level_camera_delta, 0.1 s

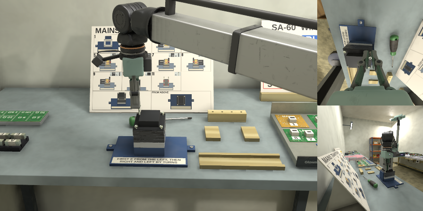R -70 378 862, 0 100 0, -5 0 100, 8. Base. Camera 505, -1 41 91, 100 2 0

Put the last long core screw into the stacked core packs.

R500516500500500500492 B500500500
